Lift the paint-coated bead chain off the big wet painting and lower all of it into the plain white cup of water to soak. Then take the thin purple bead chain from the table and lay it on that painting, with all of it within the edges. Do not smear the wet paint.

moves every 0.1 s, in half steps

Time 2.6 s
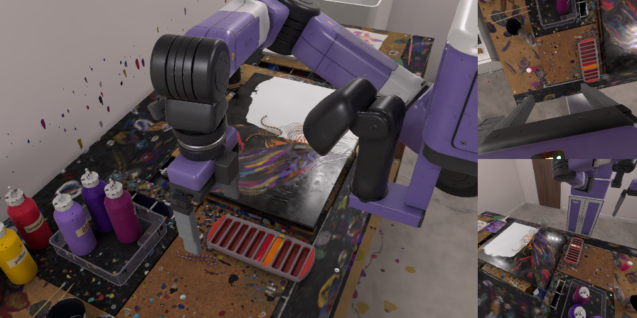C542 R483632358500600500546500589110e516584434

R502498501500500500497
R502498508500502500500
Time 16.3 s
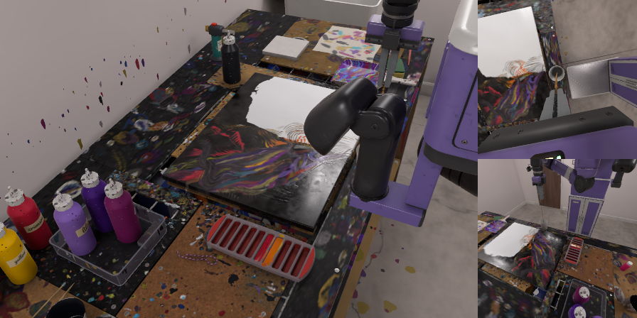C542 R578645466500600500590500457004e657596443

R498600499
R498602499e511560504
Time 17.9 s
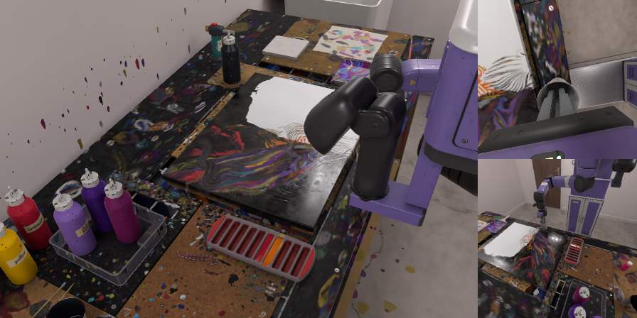C542 R579707470500600499590500457011e660633443

hold
hold
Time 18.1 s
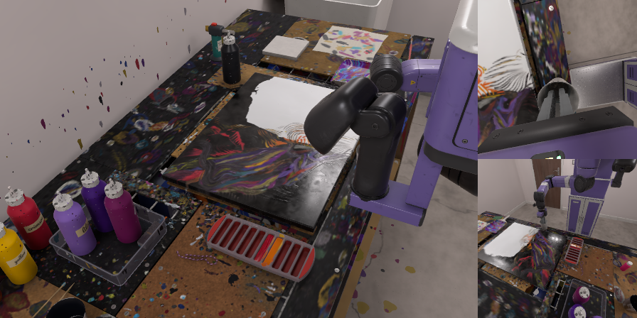C542 R579707470500600500590500457011e660633443

hold
R501484498
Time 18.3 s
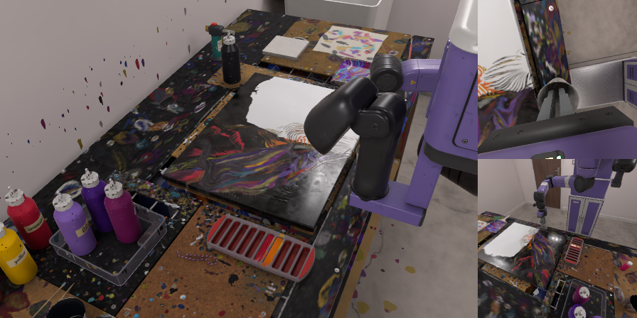C542 R579706470500600500590500457011e660633443

R499468497e502488501
R497442501e499472506
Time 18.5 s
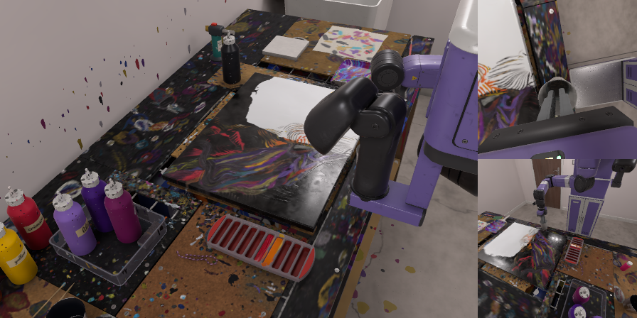C542 R579702470500600500590500457011e660632443

R486424504500498500503e490456517
R452430503500492500500e464458544
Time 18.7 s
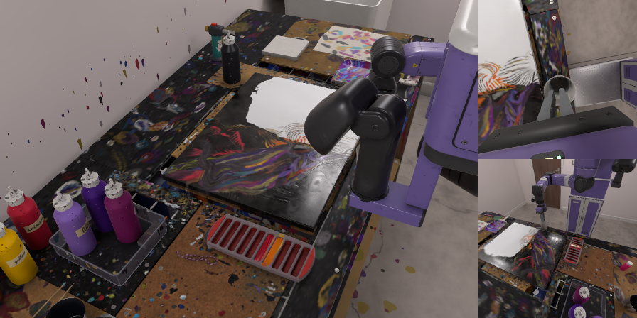C542 R578695471500600500590500457011e659627445

R419448497500484500500e437472565
R401468485500480500500
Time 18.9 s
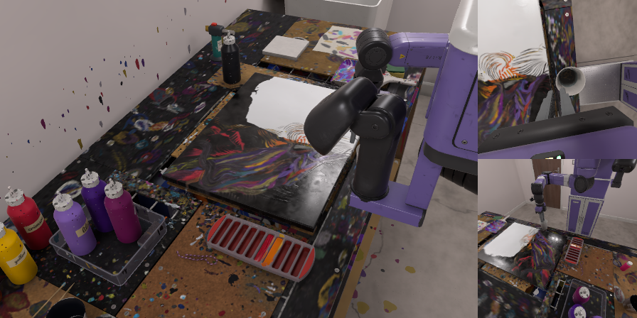C542 R567689470500600500593500465014e653624452

R397482471500480500500
R396488461500480500500
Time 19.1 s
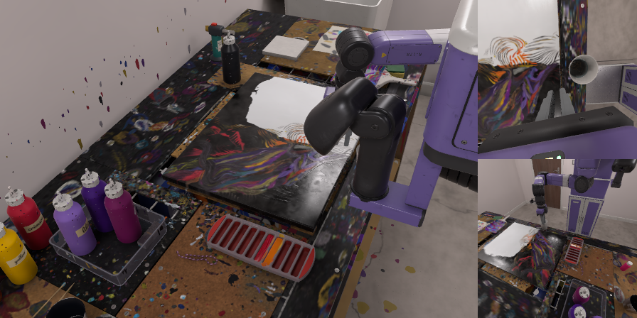C542 R555687467500600500596500472014e643622460

R398490458500480500500
R399494456499480502500
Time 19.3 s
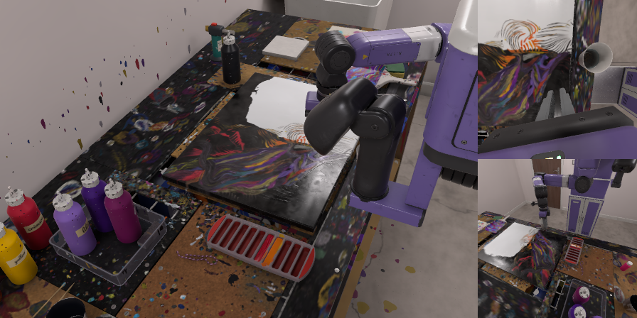C542 R544687462501600500598499479014e631621467

R401496452501480503500
R403496449502480501500
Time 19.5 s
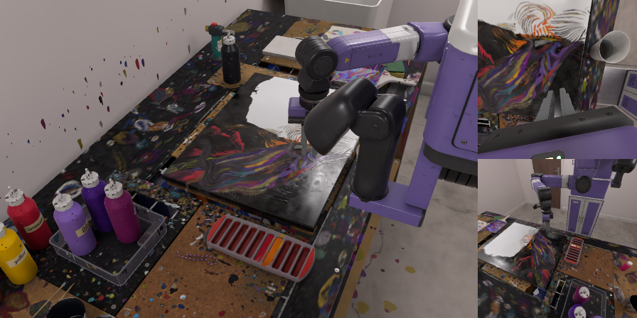C542 R533686457500600500599500487014e620621472

R403496449500480500500
R404498447499480502500
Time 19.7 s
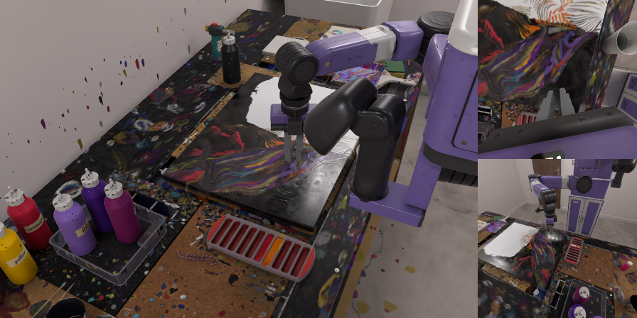C542 R522686452501600500600499494014e606620476

R406498446499480502500e385506512
R406500446499480502500e386506506
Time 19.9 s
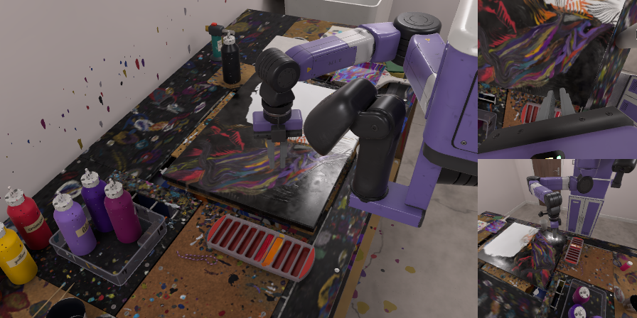C542 R512686446500600500600500502014e594620477

R405502444499480502500e386506497
R406502442502480501500e385502492
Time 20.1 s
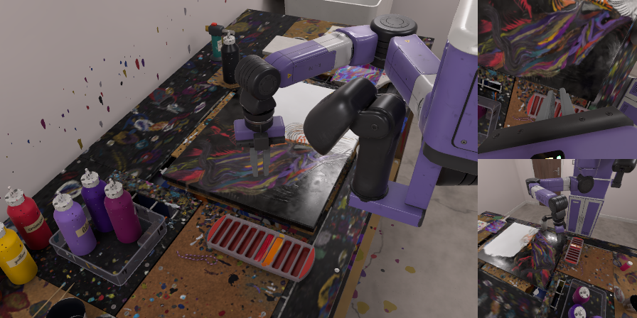C542 R501687440500600500600500510014e581621477

R406502442502480501500e387500484
R408504443499480502500e392504475
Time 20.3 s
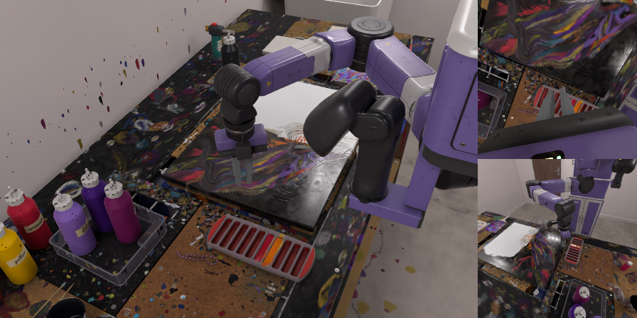C542 R490687434501600500598499517014e568621476

R408506443499480502500e397504471
R409510441501480503500
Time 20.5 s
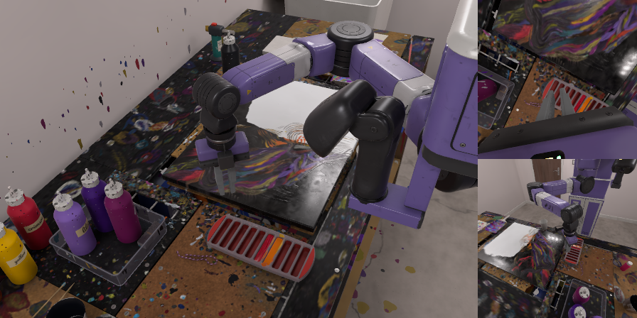C542 R480689427501600500597500525014e556621472

R409510441501480503500
R411516442499480502500
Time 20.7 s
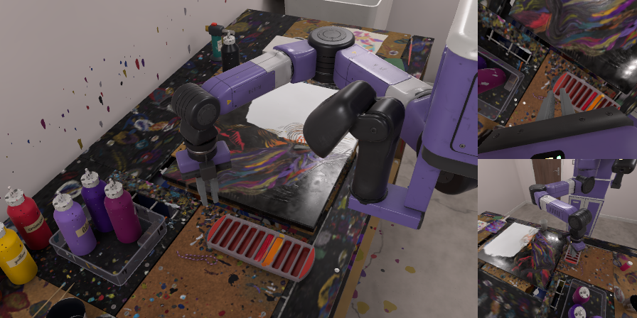C542 R470690421500600500595500532014e545622468

R414524441500480500500
R419536444502480501500
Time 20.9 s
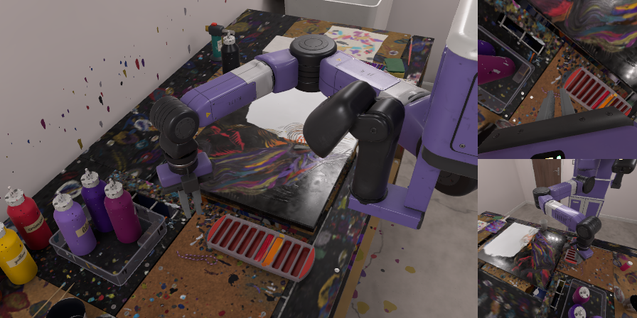C542 R460694415501600500592499540014e535623462

R427550451501480503500
R446568465499482502500
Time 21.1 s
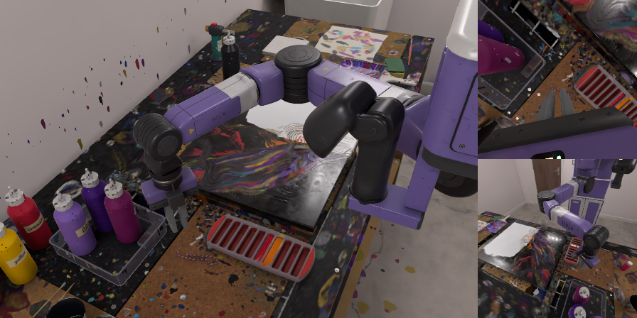C542 R453700410501600500589499546014e526626456

R470576480499484502500
R486560492
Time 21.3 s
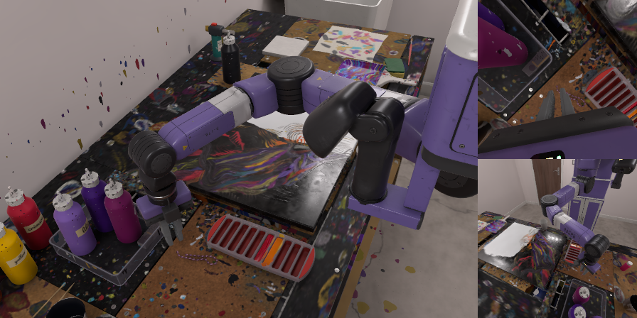C542 R450709408501600500586499551014e523630452

R498536499501498503500
R502516501
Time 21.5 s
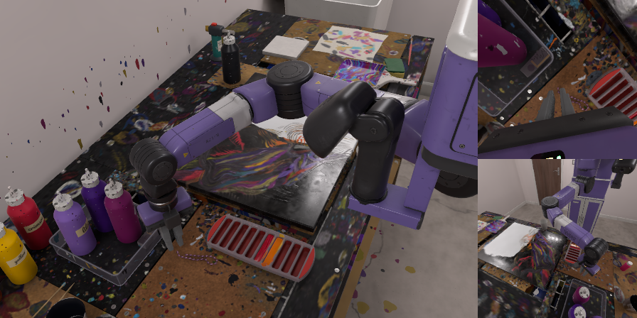C542 R450712408500600500586500551014e523633451

R502502501
hold
hold
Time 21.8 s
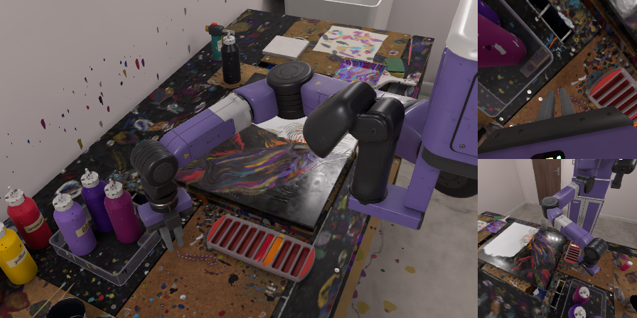C542 R450712408500600500586500551014e523633451

hold
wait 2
R503498502
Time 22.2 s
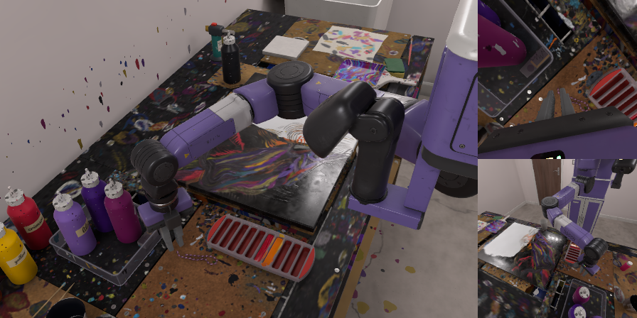C542 R450712408500600500586500551014e523633452

hold
R502496501
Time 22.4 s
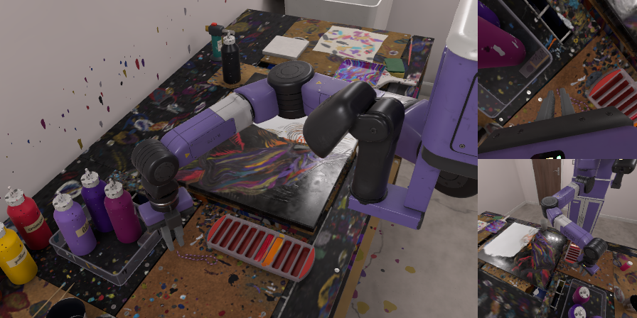C542 R450712408500600500586500551014e523633452

hold
hold
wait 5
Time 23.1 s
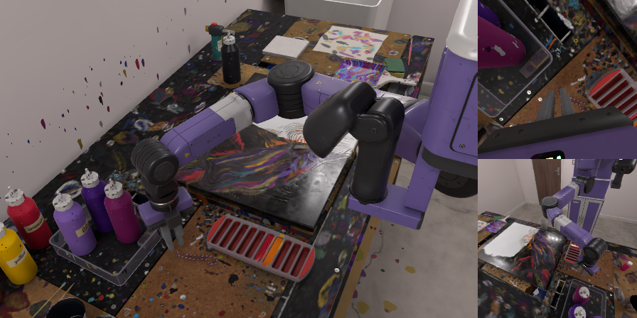C542 R450712408500600500586500551014e523633452

R500506500
R500514500
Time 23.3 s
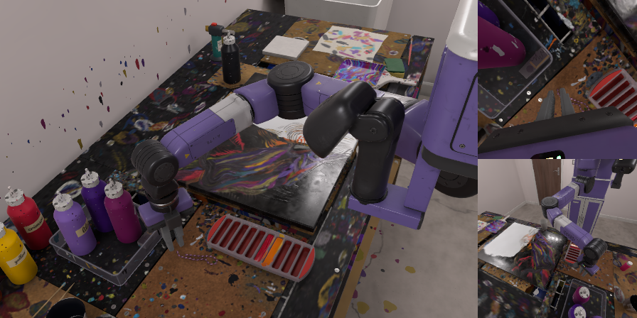C542 R450713409500600500586500551014e523633452

R500524500
R500528500
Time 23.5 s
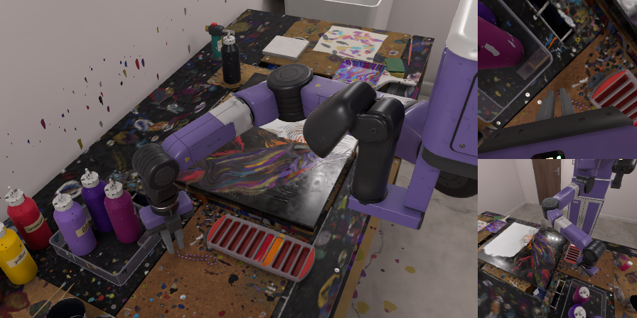C542 R450716409500600500586500551014e523635451

R503524499
R503516499500498500495
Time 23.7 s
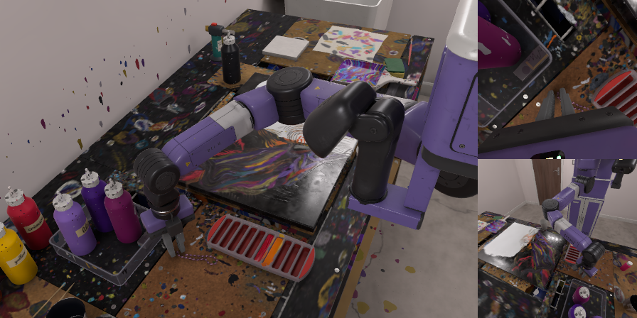C542 R450719409500600500586500551014e523637451

R500508500
R500504500
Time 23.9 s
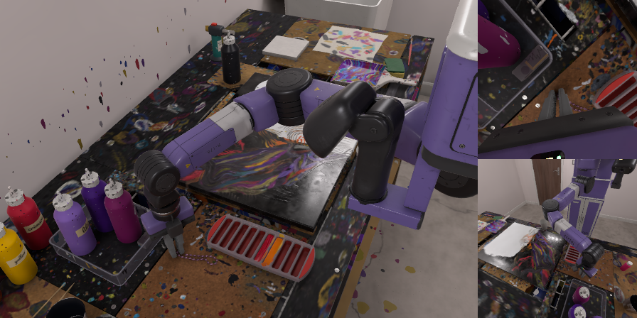C542 R450720409500600500586500552009e523637451

hold
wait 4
R503496499500500500503
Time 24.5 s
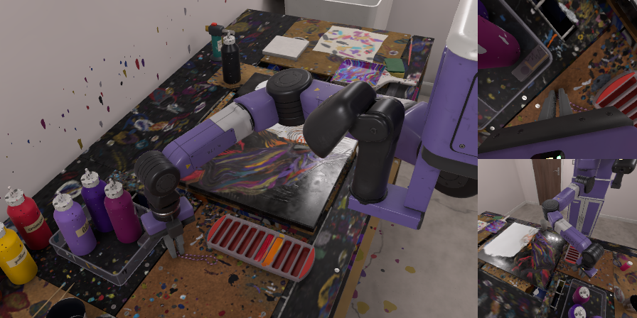C542 R450720409500600500586500552009e523637451

R503496499500500500503
R500498500500500500503
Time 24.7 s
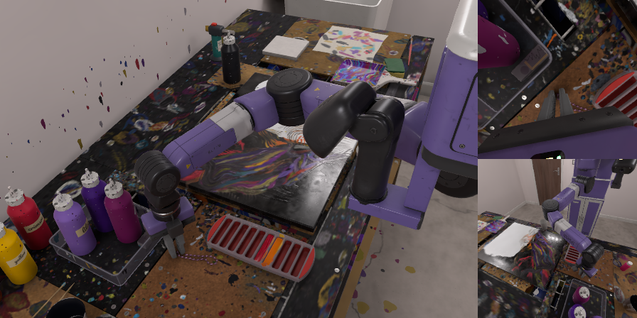C542 R450720409500600500586500552012e523637451

R500498500500500500495
hold
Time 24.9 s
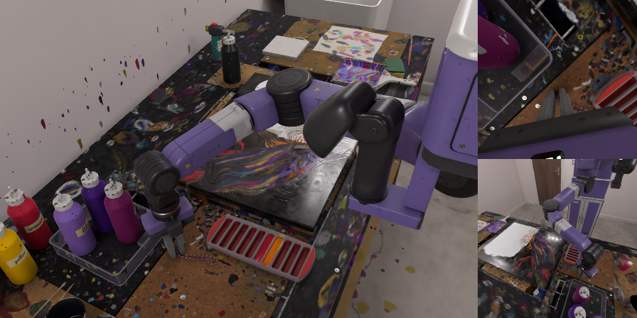C542 R450720409500600500586500552012e523637451

hold
hold
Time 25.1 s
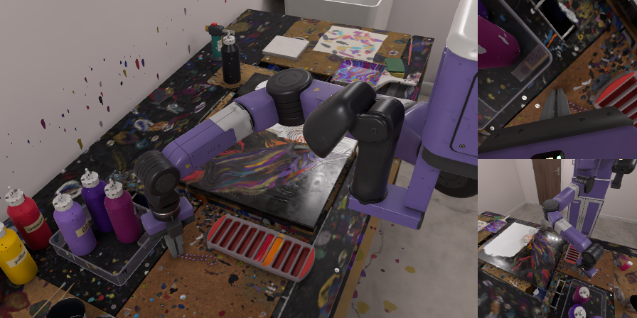C542 R450720409500600500586500552005e523637451

R500498500500500500497
hold
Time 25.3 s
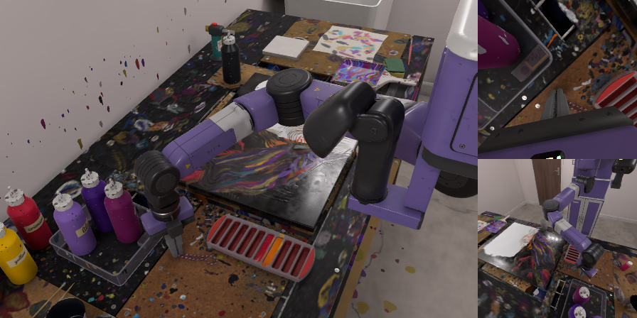C542 R450720409500600500586500552003e523637451

R503496499500500500504
hold
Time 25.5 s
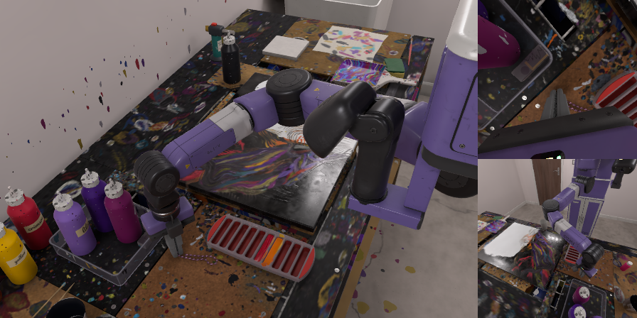C542 R450720409500600500586500552003e523637451

hold
R500498500
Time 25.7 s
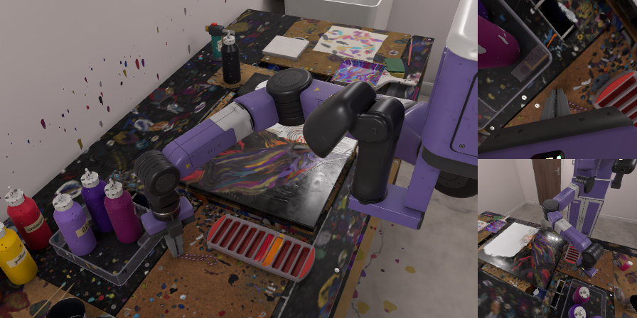C542 R450720409500600500586500552004e523637451

hold
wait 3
R504490498
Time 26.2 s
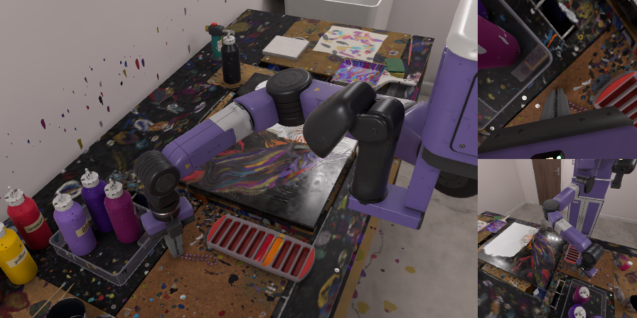C542 R450720409500600500586500552004e523637450

R511480497
R532460493
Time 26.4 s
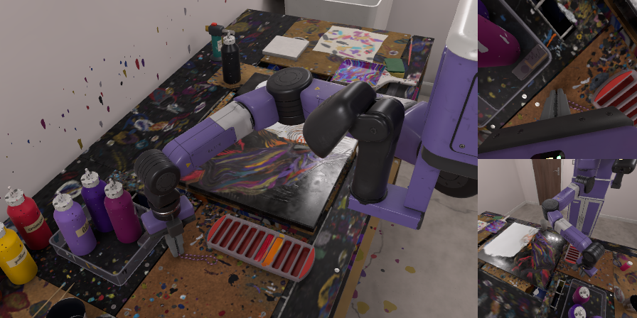C542 R451719408500600500586500552004e523636451

R554440487
R563430487
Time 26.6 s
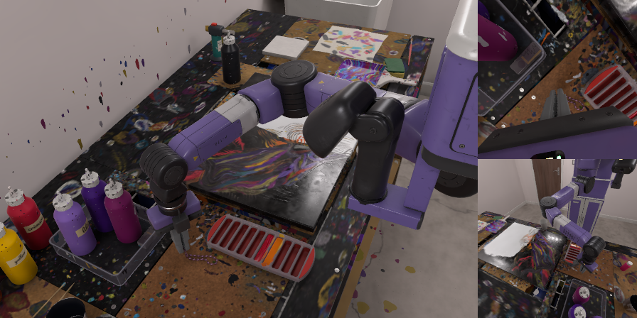C542 R456712407500600500586500552004e526633455

R564430488500500500500
R561428491
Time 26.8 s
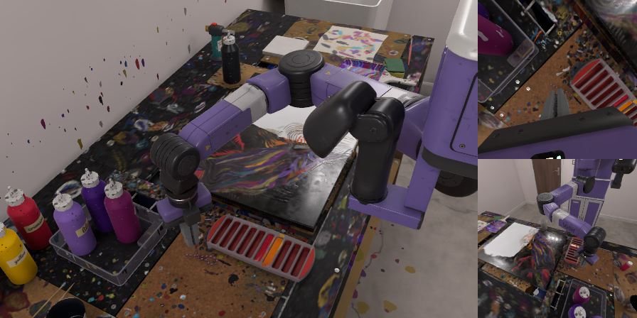C542 R463705406499600500586501552004e530629458

R551428492
R526430503e515466513
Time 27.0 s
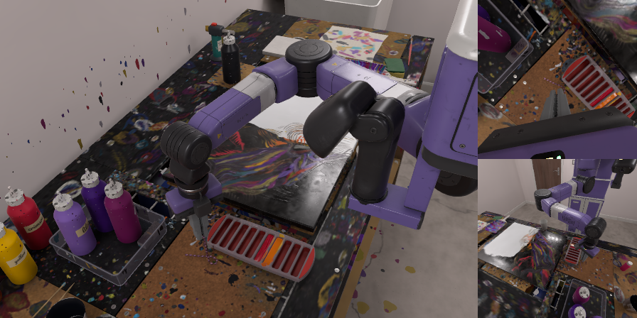C542 R469697405499600500586501552004e533624461

R500430516e508470507
R472428521
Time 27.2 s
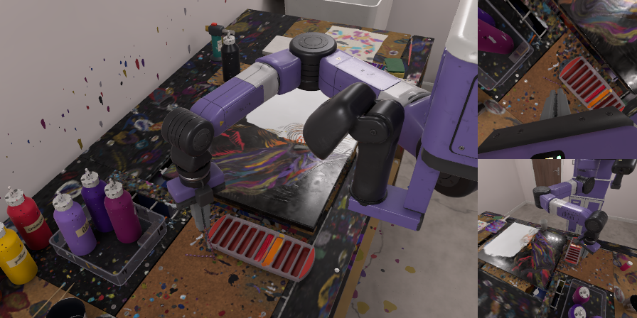C542 R469692406499600500586501552004e534621462

R450430515
R439432509
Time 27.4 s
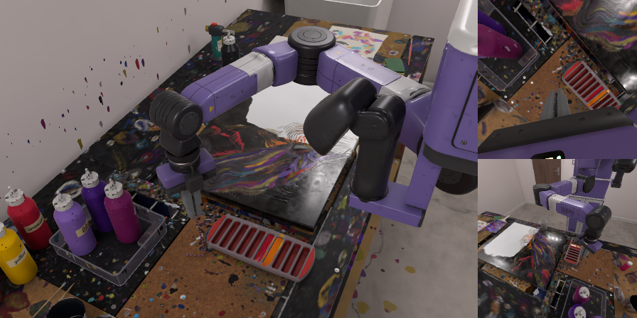C542 R463682408500600500586500552004e532617460

R441428510
R452430516500502500500
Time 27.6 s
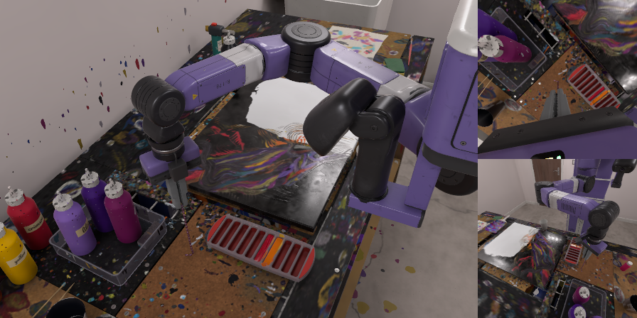C542 R457675410500600500586500552004e528612456

R467434525500506500500
R485438535502508501500
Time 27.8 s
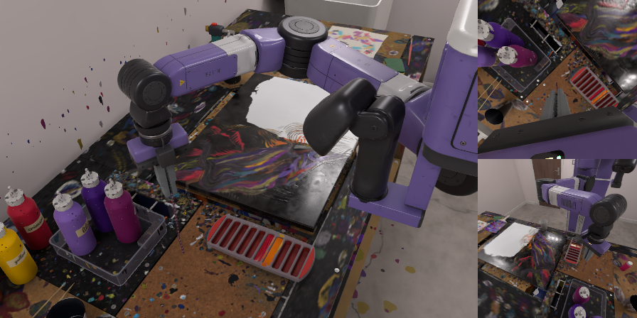C542 R453668412500600499587500550004e526608455

R500444544502510501500
R516452553500510500500
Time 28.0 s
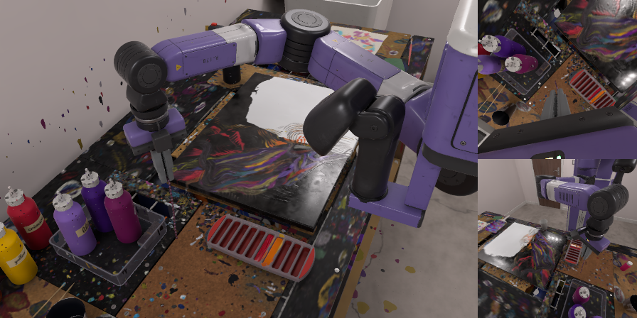C542 R452661417500600500588500547004e528605455

R531460562500510500500
R548472569500510500500
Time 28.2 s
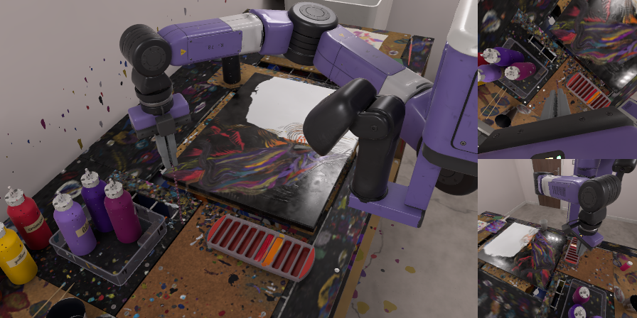C542 R455657424500600500590500543004e532603458

R560482576500510500500
R567490580500512500500
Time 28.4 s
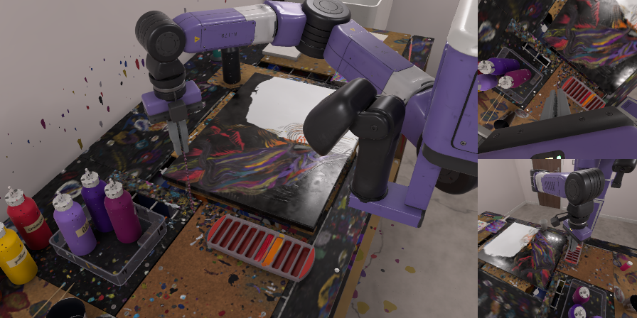C542 R462655432500600500592500540004e540602463

R567496580500512500500
R567498580500510500500
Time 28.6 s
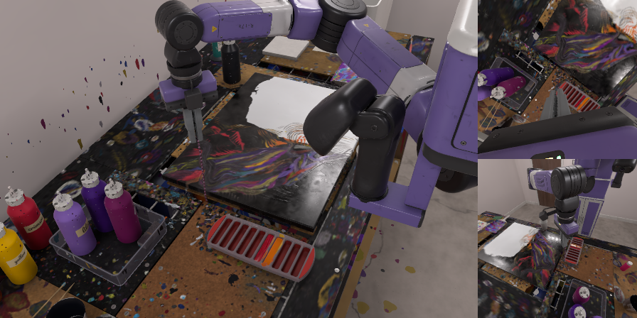C542 R469655441500600500594501535004e549602468

R565498579500510500500e576494528
R559498570501510498500e571478517
